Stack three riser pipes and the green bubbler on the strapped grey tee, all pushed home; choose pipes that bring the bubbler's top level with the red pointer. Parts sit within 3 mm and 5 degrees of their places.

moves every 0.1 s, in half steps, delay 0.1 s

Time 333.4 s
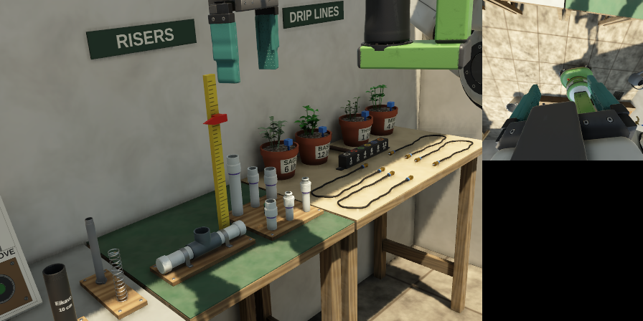C519 R503527412500600500551500586094e550488477

hold
B500497500
B501489500
B502479500
B502468499
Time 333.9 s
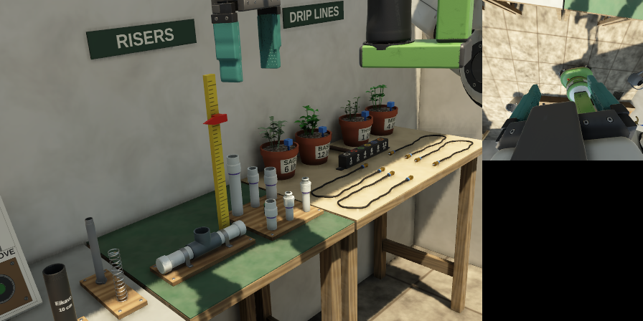C519 R505527416500600500551500586094e552488481

B502459499
B503452499
B504447499
B504443499
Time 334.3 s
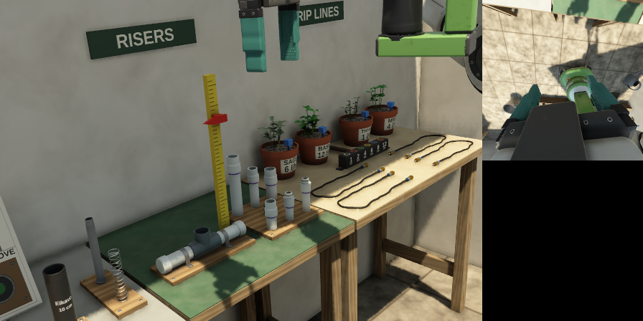C519 R515527435500600500552500586094e562488500

B504441499
B504441499
B504444499
B503448500
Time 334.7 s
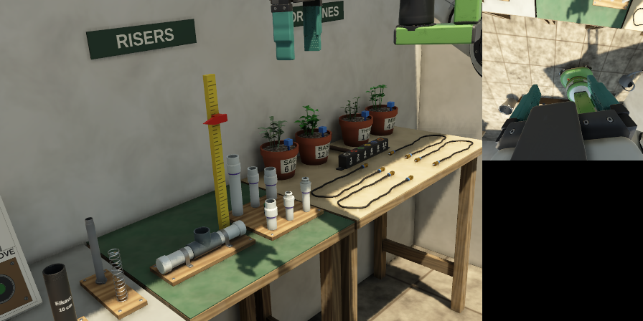C519 R527527459500600500552500586094e574488524

B503454500
B503462499
B502472499
B501482500
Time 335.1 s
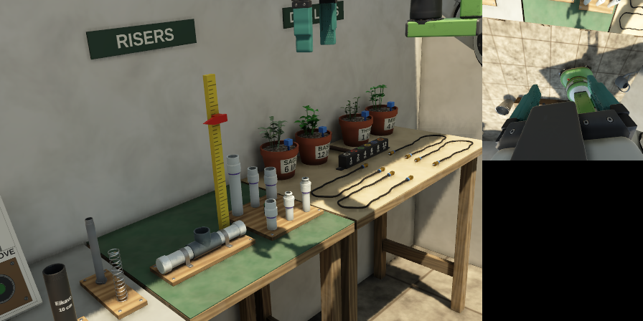C519 R535527474500600500552500585094e582488539

B500492500
hold
hold
hold
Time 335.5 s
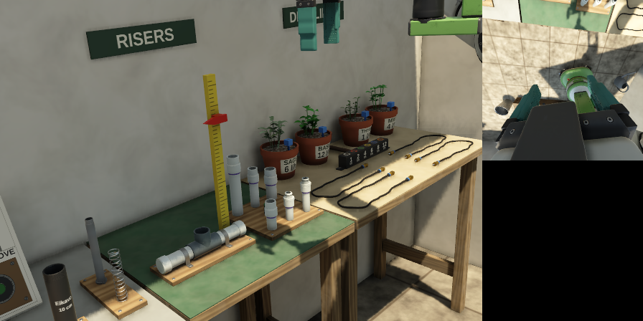C519 R536527476500600500552500586094e583488541

hold
hold
R496510519500502502500
R489520542503504503500
R484532563503508503500
